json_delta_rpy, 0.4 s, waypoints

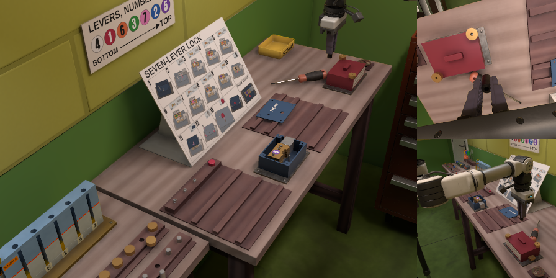R 669 -262 133, -1 0 -100, -11 99 0, 14. Base. Camera 15 1150 882, 52 -61 -59, -78 -63 -4

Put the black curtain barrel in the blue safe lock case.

{"arm": {"position": {"x": -38.9, "y": 147.3, "z": 0.0}, "rotation": {"roll": 0.4, "pitch": 0.1, "yaw": 0.0}, "grip": 0.00}, "base": {"forward": -0.1, "left": 0.1, "turn_left": 0.0}}
